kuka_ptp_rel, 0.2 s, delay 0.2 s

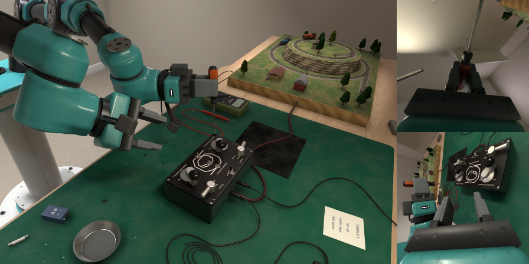R joints -1 63 37 37 47 156, 927 -160 149, 56 66 -50, 25 -71 -66, 44. L joints -22 80 26 59 -52 -68, 965 10 191, 91 41 8, -40 91 -13, 17. Camera 1196 -489 465, -37 71 -60, 87 49 4

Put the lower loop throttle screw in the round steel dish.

L: PTP_REL {A1 0.98, A2 -4.34, A3 10.10, A4 -12.09, A5 5.58, A6 10.44}
L: GRIP(0.0)
